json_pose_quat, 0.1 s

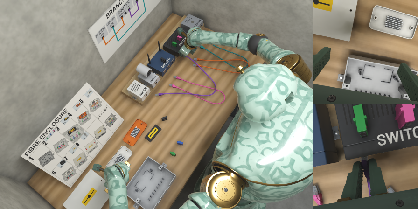R 580 -354 62, 41 0 -91, 1 -100 0, 12. L 415 385 158, 27 0 -96, 0 -100 0, 110. Base. Camera 40 399 1303, 34 -30 -89, -81 -58 -11
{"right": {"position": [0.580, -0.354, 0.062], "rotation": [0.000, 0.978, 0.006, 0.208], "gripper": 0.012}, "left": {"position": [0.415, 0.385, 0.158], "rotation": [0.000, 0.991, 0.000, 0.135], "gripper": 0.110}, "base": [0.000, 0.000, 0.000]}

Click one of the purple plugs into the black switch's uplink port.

{"right": {"position": [0.584, -0.354, 0.061], "rotation": [0.000, 0.977, 0.005, 0.215], "gripper": 0.000}, "left": {"position": [0.417, 0.385, 0.157], "rotation": [0.000, 0.991, 0.000, 0.134]}}
